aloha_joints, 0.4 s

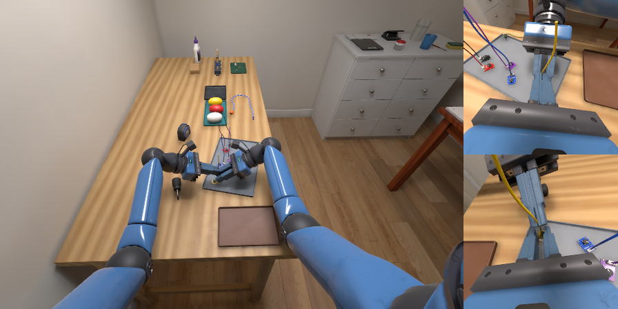R joints 4 36 59 57 -95 92, 642 -65 41, 1 84 -54, 100 0 1, 16. L joints -8 35 66 57 -85 97, 645 -50 75, 7 -86 -51, -99 0 -13, 0. Torso joints 580. Camera 110 -15 707, 69 -13 -72, -18 -98 0
[-0.135, 0.605, 1.157, 1.002, -1.490, 1.696, 0.00, 0.064, 0.625, 1.033, 1.001, -1.666, 1.603, 0.17, 0.580]

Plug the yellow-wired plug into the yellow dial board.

[-0.135, 0.605, 1.156, 1.002, -1.490, 1.696, 0.00, 0.064, 0.627, 1.030, 1.001, -1.665, 1.602, 0.00, 0.580]
